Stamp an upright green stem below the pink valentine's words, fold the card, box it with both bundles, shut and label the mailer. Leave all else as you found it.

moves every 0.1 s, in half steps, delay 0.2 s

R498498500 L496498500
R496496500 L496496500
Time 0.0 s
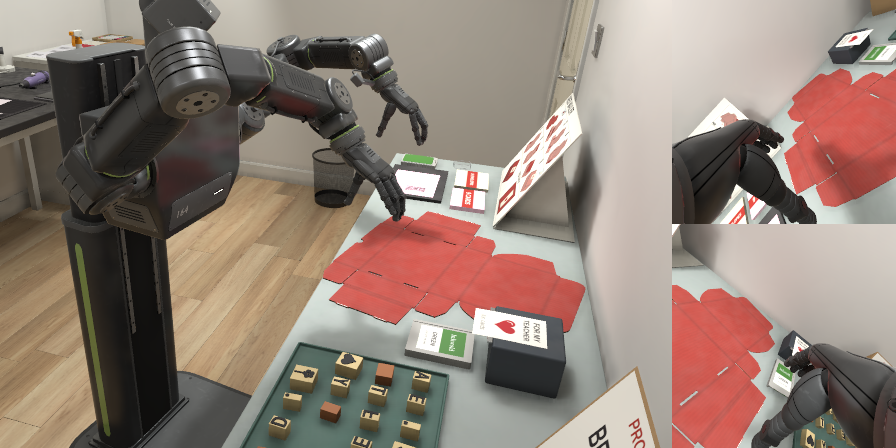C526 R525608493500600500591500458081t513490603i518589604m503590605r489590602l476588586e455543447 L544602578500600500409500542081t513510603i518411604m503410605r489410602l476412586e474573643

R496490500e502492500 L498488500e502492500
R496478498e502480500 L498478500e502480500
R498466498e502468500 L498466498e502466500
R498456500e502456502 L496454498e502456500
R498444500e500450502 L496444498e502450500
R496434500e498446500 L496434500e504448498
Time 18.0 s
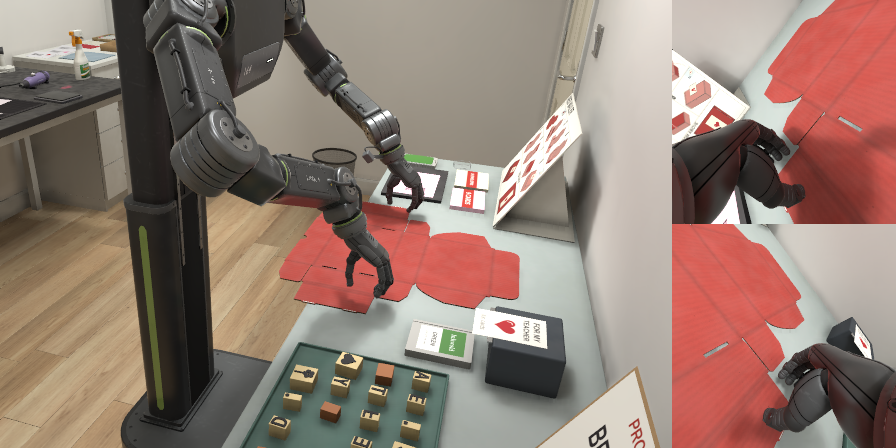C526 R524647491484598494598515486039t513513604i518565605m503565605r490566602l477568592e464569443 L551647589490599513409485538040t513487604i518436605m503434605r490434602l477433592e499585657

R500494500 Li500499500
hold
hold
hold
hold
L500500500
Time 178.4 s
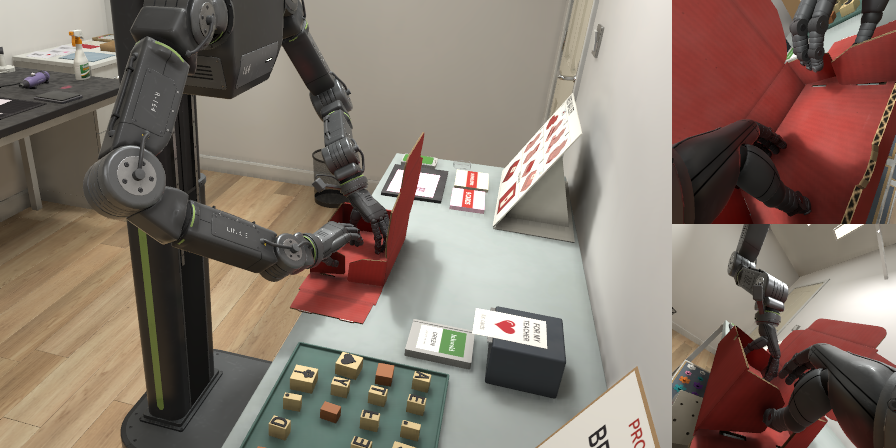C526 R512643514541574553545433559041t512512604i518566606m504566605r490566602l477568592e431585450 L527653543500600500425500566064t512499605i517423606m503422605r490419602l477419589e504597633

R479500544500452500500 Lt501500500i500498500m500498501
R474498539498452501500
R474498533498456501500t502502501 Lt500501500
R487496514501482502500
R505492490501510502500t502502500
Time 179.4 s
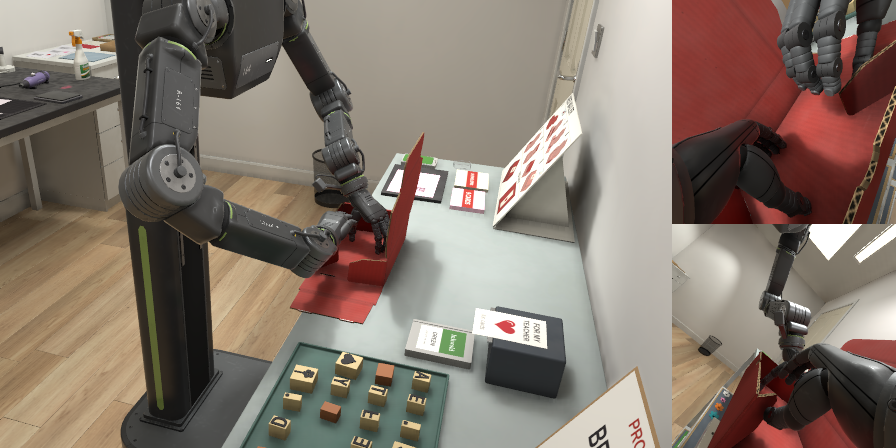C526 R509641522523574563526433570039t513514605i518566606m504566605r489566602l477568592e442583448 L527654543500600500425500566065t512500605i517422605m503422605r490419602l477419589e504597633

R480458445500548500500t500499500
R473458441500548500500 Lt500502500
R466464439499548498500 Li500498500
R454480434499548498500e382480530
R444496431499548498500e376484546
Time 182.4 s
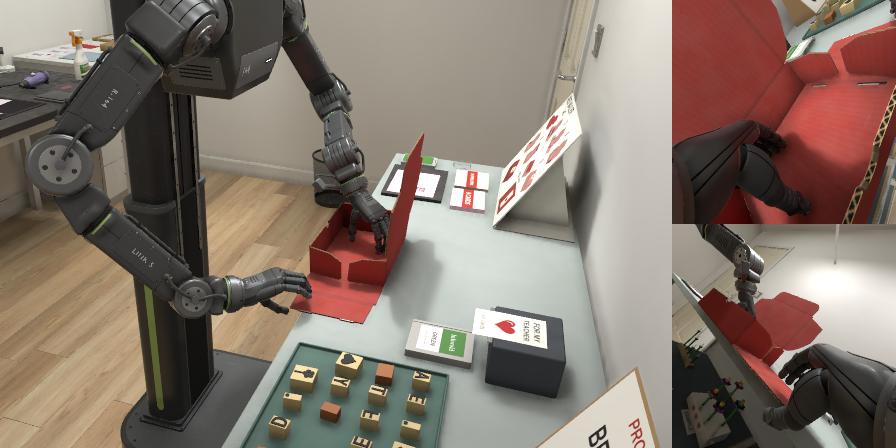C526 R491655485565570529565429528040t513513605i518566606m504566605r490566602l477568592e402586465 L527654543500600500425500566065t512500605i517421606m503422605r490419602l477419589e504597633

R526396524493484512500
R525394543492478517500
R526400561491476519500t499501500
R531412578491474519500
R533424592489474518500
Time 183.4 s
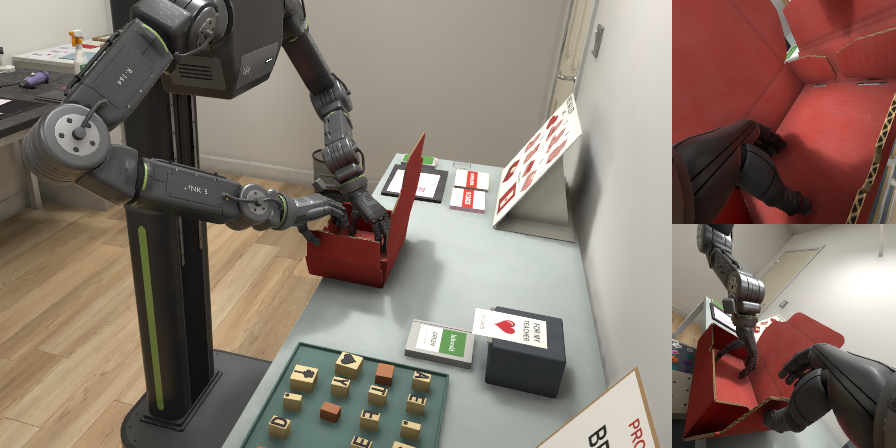C526 R505626505544584533567446551041t511512605i518566606m504566605r490566602l477568592e416569443 L527654543500600500425500566065t512500605i517421606m503422605r490419602l477419589e504597633

R496492457500478500500
R484486396500470500500t503502500
R478484369502468499500t502502499
R476494359502466499500
R471506358504462499500
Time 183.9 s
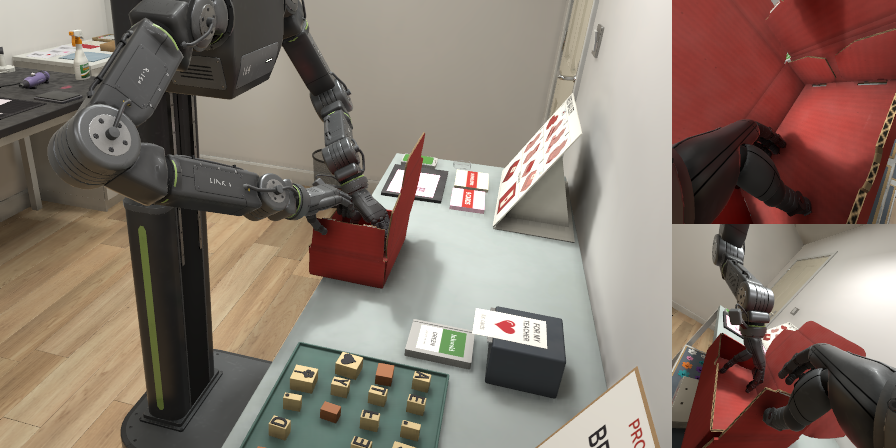C526 R506625509538585536561447559040t513513605i518566606m504566605r490566602l477568592e426565438 L527654543500600500425500566066t512500605i518421606m503422605r490419602l477419589e504597633

R470524361505458496500t499499500
R470534369507458496500
R477528407506468498500
hold
hold
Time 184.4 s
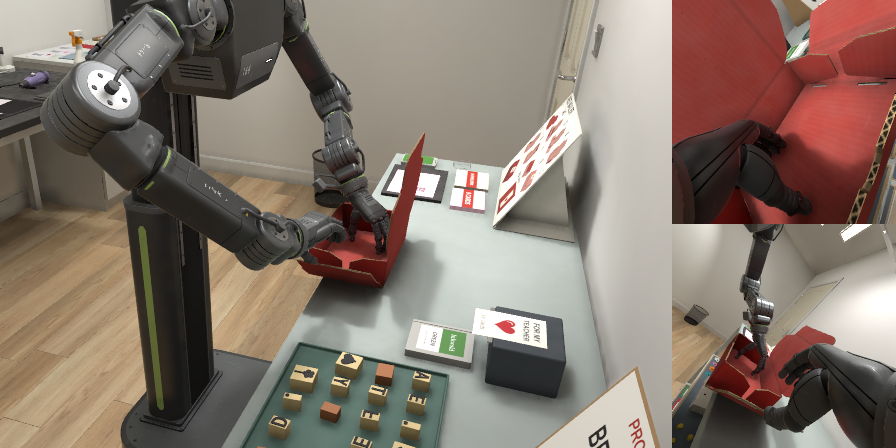C526 R501627481530583548542444571039t513514604i518566606m504566605r489566602l477568592e429553434 L527654543500600500425500566066t512500605i517421606m503422605r490419602l477419589e504597633

R499502498
hold
hold
R508538500502488499500
R516572504504476499500
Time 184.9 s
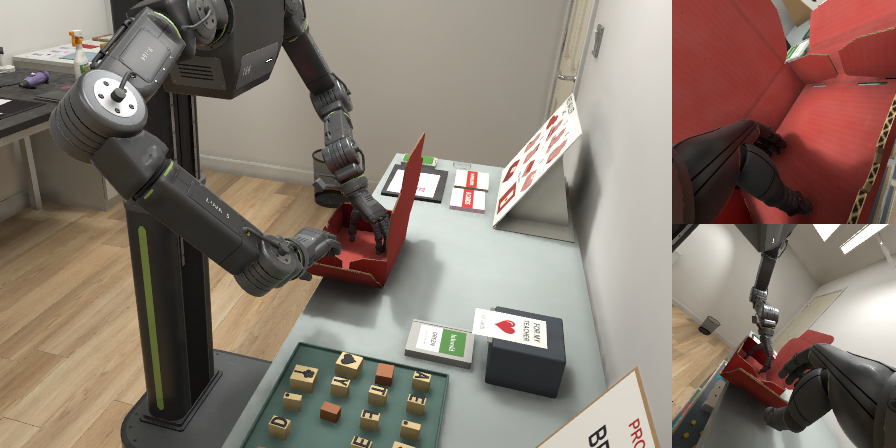C526 R499629474525582552536442573039t513514604i518566606m504566605r489566602l477568592e430555434 L527654543500600500425500566066t512500605i517421606m503423605r490419602l477419589e504597633

R524576518504476499500
R531550537502482499500
R530516552498490501500
R527490557
R522476562494498502500
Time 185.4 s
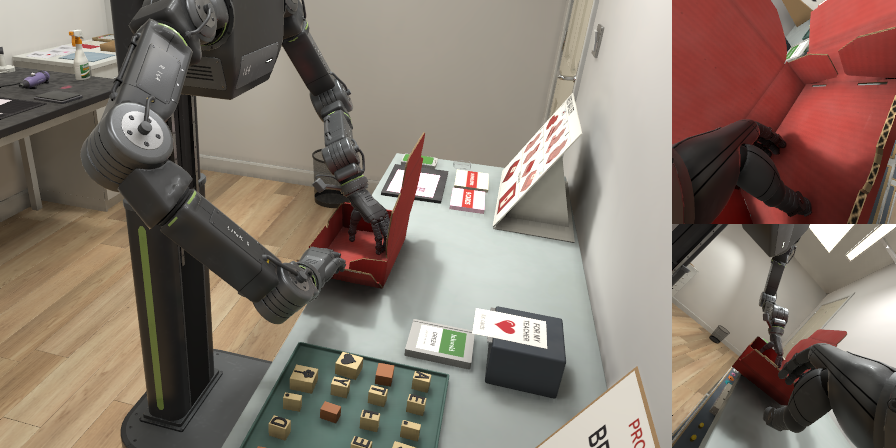C526 R502639476520580556527440575039t513514604i518566606m504566605r489566602l477568592e438567438 L527654543500600500425500566066t512500605i517421606m503423605r490419602l477419589e504597633

R522474567m499502501
R522472567492500502500
R521474565
R521476565494500502500
R520482567494500502500
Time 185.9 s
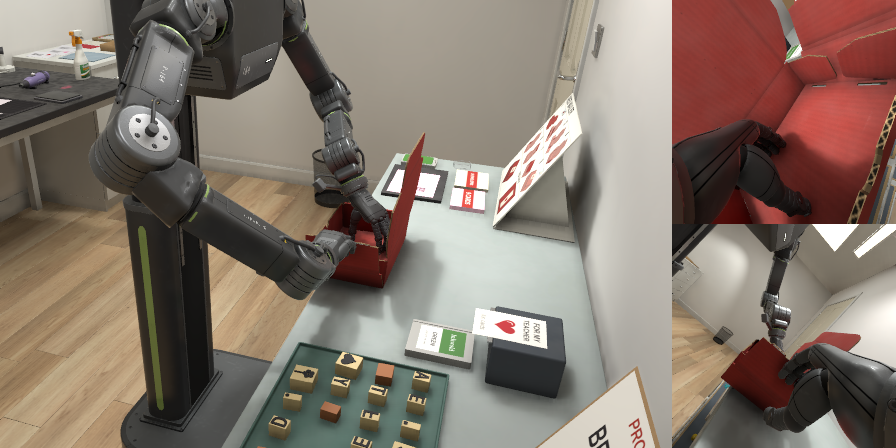C526 R507635488518582555526442578039t513514604i518566606m503566605r489566602l477568592e439567438 L527654543500600500425500566066t512500605i518421606m503423604r490419602l477419589e504597633

R520490569492500502500
R520500569490500503500
R519516565485500506500
R519528557481500508500
R515544546479500506500
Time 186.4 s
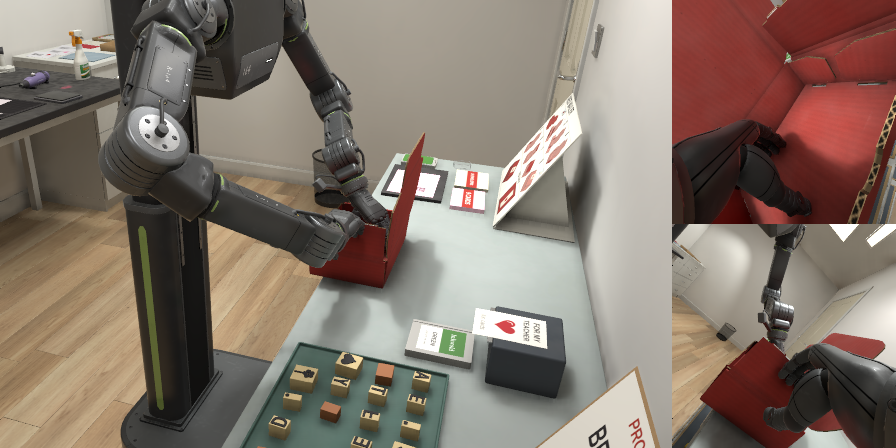C526 R511632502517585550526447580039t513514604i518566606m503565605r489566602l477568592e443568438 L527654543500600500425500566066t512500605i518421606m503423604r490419602l477419589e504597633

R509554531477500507500
R504554513472500510500i500501500
R500546500466500512500m501499500
R503538497460498514500
R510532499456494513500i500499500
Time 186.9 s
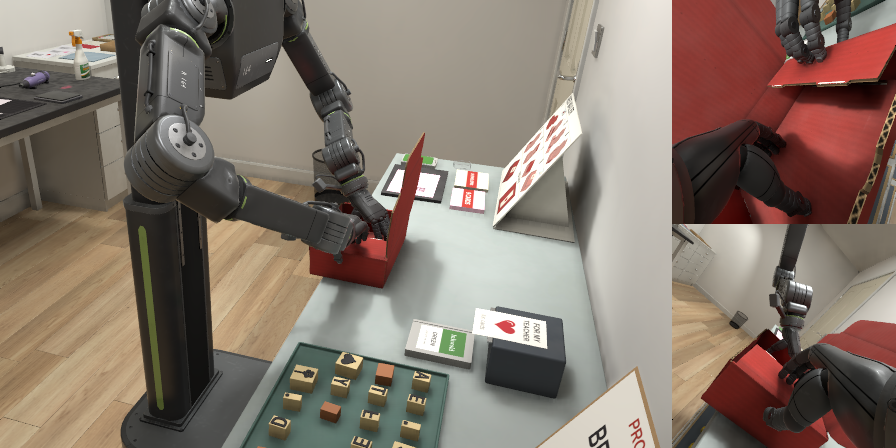C526 R513641510512592538529461587040t513514604i518566606m503567605r489566602l477568592e450571440 L527654543500600500425500566066t512500605i518421606m503423604r490419602l477419589e504597633

R518530505454490513500
R524526505456488513500m500497501
R520518505467492509500
R513510500i500497500m500497500
hold
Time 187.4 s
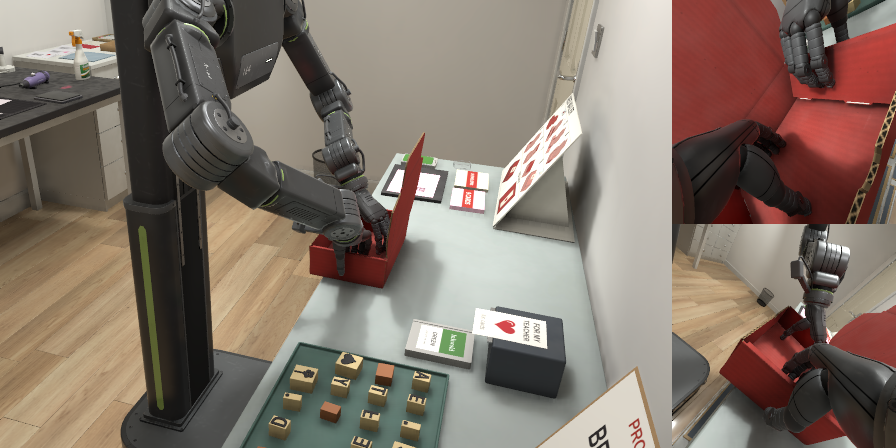C526 R515648509502600510526490596041t513514604i518567605m504567605r489566602l477568592e465565442 L527654543500600500425500566066t512500605i518420606m503423604r490419602l477419589e504597633

Rm499498499
hold
hold
R499502498498498501500t500505501i500499500m500499500r500494500l500495500 Lt500491500i500507500m500503500r500507500l500506502
R498502494496498501500t500511501r500489500l500490500 Lt501474499i500516500m500507500
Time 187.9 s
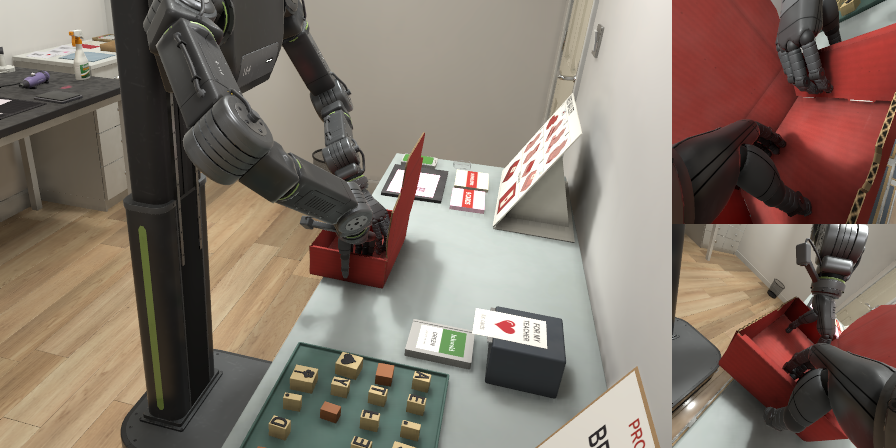C526 R516649509500600502525498597040t513514604i518566606m503566605r489566602l477568592e469564443 L527654543500600500425500566066t512500605i518420606m503423604r490419602l477419589e504597633

R498504494496498501500t500504500i500497500r500495500l500495500 Lt503458493i499524499m500512500
R498504492494498502500t500503499i499495500m500498500 L497508505t503453490i499526498m500513499
R498504492494498502500t500505498i499492499m500494499r500497499l500499500 L501472504t504458488i500523497m500510499
R498504492494498502500r500498499l500497500 L500430500t502485493i500509498m500503500e517484510
R494504493496498501500 L490390493496496495500t498530506i501489501m500497501r500507500l500507501e522482504
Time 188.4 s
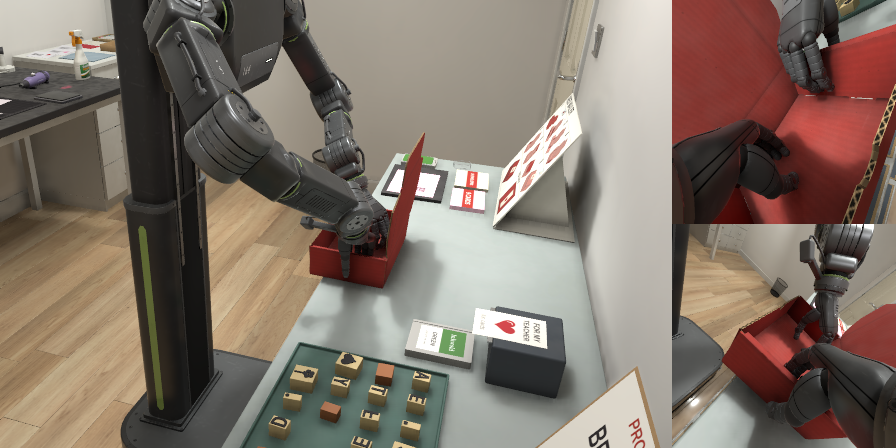C526 R516650508500600499524501597031t513521604i518564606m503564605r489561603l477561592e470564443 L527653543500600500425500566014t514464600i517439605m503435604r490426602l477424591e504597633

R493502496496496499500t500505499i500495499m500497500r500499500l500497500 L474384483493494492500t497538509i500481502m500491502r500502500l500501501
R493502498t500506499 L462416471489490491500t498532505i500483501m500490501r500498500l501500500
Rt501507499i500495500 L470454475i500491500
Rt501509498i500494499m500497499r500499500l500499500 Lt500506500m500497500l500498499
Rt501510498i500492499m500496499l500498500 Ll500499500
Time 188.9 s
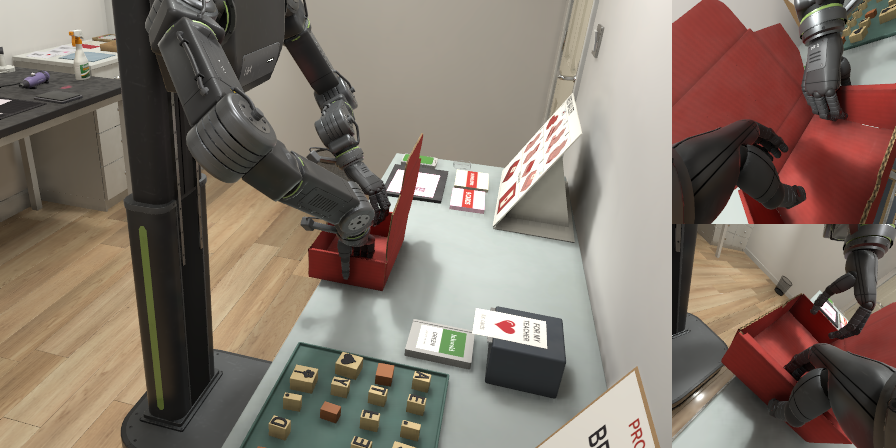C526 R516650507499600496522504598023t513524603i517560605m503560605r489559602l477557592e470563443 L523635540503600497423505563051t513492604i517428605m503428605r490427602l477427592e506596633

Rt501511497i500491498m500495499r500499500
R499498502t501512497i500491498r500498500
R496500501t501514496i500490498m500495499l500499500 L484498488494496495500l499499500
R496500499t501515495r500498500 L464496469488490489500
R496500499502500499500t501517494i500489497m501494498l500499500 L439496447482482482500e426550453
